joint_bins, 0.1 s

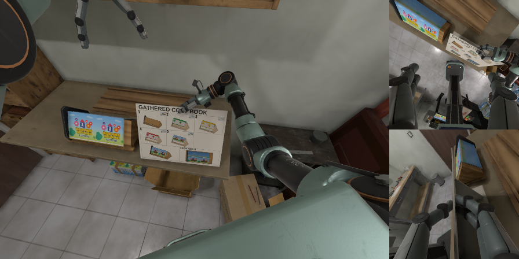R joints 39 10 63 68 -95 45, 628 -123 254, 8 86 -50, 79 -37 -50, 0, tips 0 -7 144, 12 7 146, -12 7 146. L joints 115 -18 0 8 -114 110, 622 40 588, 0 0 -100, 0 -100 0, 126, tips 0 75 145, 12 -74 147, -12 -74 147. Torso joints 857. Base. Camera 127 -24 771, 58 -19 -79, -31 -95 0

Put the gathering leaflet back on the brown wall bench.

128 128 128 128 128 128 0 128 128 128 128 130 128 128 130 128 128 128 128 128 128 128 255 128 128 128 128 128 128 128 128 128 128 128 128 128
